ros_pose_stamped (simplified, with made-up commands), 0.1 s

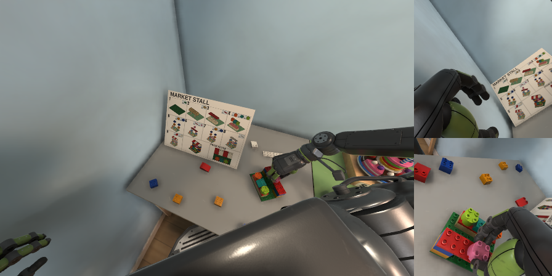R 224 -388 72, -2 0 -100, 16 99 0, 23, tips 14 28 124, 25 65 125, 7 67 124, -10 43 56, -22 42 51. L 198 302 271, 55 -54 -64, -45 46 -77, 42, tips 15 -18 124, 24 -76 126, 6 -75 125, -10 -40 66, -21 -39 59. Base. Head -19 51. Camera 90 -24 637, 60 -21 -77, -32 -95 0
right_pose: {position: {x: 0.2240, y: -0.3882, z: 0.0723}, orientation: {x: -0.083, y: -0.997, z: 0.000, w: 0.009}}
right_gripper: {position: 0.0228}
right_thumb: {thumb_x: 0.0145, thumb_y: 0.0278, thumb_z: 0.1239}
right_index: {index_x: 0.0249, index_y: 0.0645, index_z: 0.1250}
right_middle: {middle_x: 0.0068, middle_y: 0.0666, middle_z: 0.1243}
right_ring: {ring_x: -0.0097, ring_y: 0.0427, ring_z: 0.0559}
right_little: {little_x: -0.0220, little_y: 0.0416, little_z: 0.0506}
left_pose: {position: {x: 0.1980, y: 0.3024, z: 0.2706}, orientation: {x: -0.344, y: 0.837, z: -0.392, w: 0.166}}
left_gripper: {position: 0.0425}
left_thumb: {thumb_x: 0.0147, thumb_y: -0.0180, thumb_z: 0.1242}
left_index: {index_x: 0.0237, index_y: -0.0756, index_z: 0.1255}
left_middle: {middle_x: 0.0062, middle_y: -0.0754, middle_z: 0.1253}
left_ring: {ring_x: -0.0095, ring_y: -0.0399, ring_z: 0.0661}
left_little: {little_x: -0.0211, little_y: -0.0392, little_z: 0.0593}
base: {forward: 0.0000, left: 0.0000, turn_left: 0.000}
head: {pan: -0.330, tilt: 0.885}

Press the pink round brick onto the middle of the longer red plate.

right_pose: {position: {x: 0.2234, y: -0.3885, z: 0.0715}, orientation: {x: -0.083, y: -0.997, z: 0.000, w: 0.008}}
right_gripper: {position: 0.0081}
right_thumb: {thumb_x: 0.0165, thumb_y: 0.0474, thumb_z: 0.1173}
right_index: {index_x: 0.0229, index_y: 0.0551, index_z: 0.1220}
right_middle: {middle_x: 0.0063, middle_y: 0.0572, middle_z: 0.1214}
right_ring: {ring_x: -0.0099, ring_y: 0.0421, ring_z: 0.0557}
right_little: {little_x: -0.0217, little_y: 0.0417, little_z: 0.0505}
left_pose: {position: {x: 0.1978, y: 0.3018, z: 0.2709}, orientation: {x: -0.344, y: 0.837, z: -0.391, w: 0.166}}
left_thumb: {thumb_x: 0.0147, thumb_y: -0.0181, thumb_z: 0.1242}
left_index: {index_x: 0.0242, index_y: -0.0763, index_z: 0.1255}
left_middle: {middle_x: 0.0061, middle_y: -0.0752, middle_z: 0.1253}
left_ring: {ring_x: -0.0095, ring_y: -0.0399, ring_z: 0.0663}
left_little: {little_x: -0.0208, little_y: -0.0393, little_z: 0.0584}
base: {forward: 0.0001, left: 0.0001, turn_left: 0.000}
